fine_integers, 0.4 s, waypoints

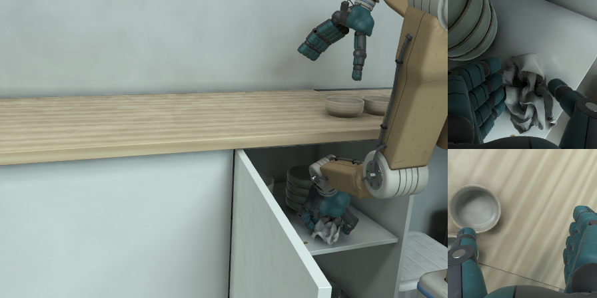R 698 35 1021, 8 42 -90, 86 43 28, 156, tips 0 -96 181, 43 93 184, 14 93 184, -14 93 184, -43 93 184. L 573 68 536, 43 -39 -81, -81 -56 -17, 77, tips 0 58 180, 43 -45 183, 14 -45 183, -14 -45 183, -43 -45 183. Camera -563 826 1164, 90 -31 -29, -32 -95 3
69793,3494,102102,-14722,-25335,-6317,15640,0,-9584,18062,4273,9291,18365,1424,9291,18365,-1424,9291,18365,-4273,9291,18365,57265,6808,53582,25000,-14024,9043,7743,0,5803,18013,4273,-4519,18349,1425,-4518,18348,-1424,-4518,18348,-4273,-4524,18349

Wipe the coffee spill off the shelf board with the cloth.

69798,3545,102094,-14720,-25337,-6305,15640,0,-9581,18064,4273,9284,18368,1424,9284,18368,-1424,9284,18368,-4273,9284,18368,56807,12841,53511,24932,-13988,9012,6226,0,5399,18014,4273,-4252,18327,1424,-4245,18323,-1424,-4246,18323,-4273,-4410,18345
